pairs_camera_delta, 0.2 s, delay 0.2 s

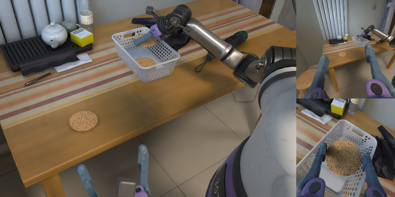R -11 -257 1212, -60 18 78, 63 -50 60, 97. L -63 119 534, -24 -60 76, 95 -30 7, 100. Camera 1506, 5 -74 -67

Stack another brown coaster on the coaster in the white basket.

R: position x=-2 y=+13 z=+12 rotation rx=-0.1 ry=+0.2 rz=+0.3 grip=-12 | L: position x=+0 y=+0 z=+0
